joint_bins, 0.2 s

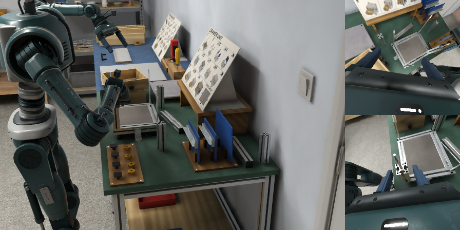R joints 39 40 -69 126 65 -51 -19, 304 30 989, 1 77 -64, 100 -1 0, 54. L joints 77 108 -73 135 107 -51 -16, 353 321 1153, 49 -42 -76, -64 -77 1, 110. Torso joints 506. Base. Camera 239 -1580 1641, 17 90 -41, 98 -20 -2

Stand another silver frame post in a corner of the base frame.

137 147 137 127 167 127 100 125 128 128 128 128 128 128 128 255 128 128 128 128
